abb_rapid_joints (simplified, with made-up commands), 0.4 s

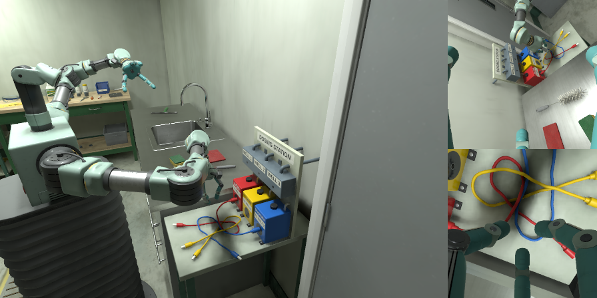R joints 85 49 -85 107 -147 128 33, 489 -306 982, 5 -23 -97, -92 36 -13, 33, tips 0 -25 147, 21 12 146, -21 12 146. L joints 146 55 -127 86 -26 86 151, 446 197 1391, 2 -93 -38, -89 16 -43, 142, tips 0 82 147, 71 -41 147, -71 -41 147. Torso joints 397. Base. Camera 51 -1006 1580, 54 73 -42, 80 -60 -2
T_ROB_R: MoveAbsJ [85.4,49.1,-84.9,107.5,-147.4,127.6,33.5], v10, fine, tool0;
T_ROB_R: g_MoveTo 32.7;
T_ROB_R: Set_thumb [0.0,-24.6,146.6];
T_ROB_R: Set_index [21.2,12.2,146.3];
T_ROB_R: Set_middle [-20.8,12.0,146.4];
T_ROB_L: MoveAbsJ [146.2,55.1,-126.9,86.4,-25.6,85.9,150.5], v10, fine, tool0;
T_ROB_L: g_MoveTo 142.1;
T_ROB_L: Set_thumb [0.0,82.0,146.6];
T_ROB_L: Set_index [71.1,-41.0,146.5];
T_ROB_L: Set_middle [-71.1,-41.0,146.5];
Set_torso [397.4];
Set_base [0.0,0.0,0.0];

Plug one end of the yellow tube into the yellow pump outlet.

T_ROB_R: MoveAbsJ [83.9,59.6,-83.1,107.1,-138.3,132.4,50.7], v200, fine, tool0;
T_ROB_R: g_MoveTo 32.4;
T_ROB_R: Set_thumb [0.0,-24.8,145.9];
T_ROB_R: Set_index [21.3,12.4,146.2];
T_ROB_R: Set_middle [-20.9,12.2,146.3];
T_ROB_L: MoveAbsJ [146.3,54.9,-126.9,86.2,-25.6,86.1,150.6], v10, fine, tool0;
Set_torso [395.6];
Set_base [0.1,0.0,0.0];
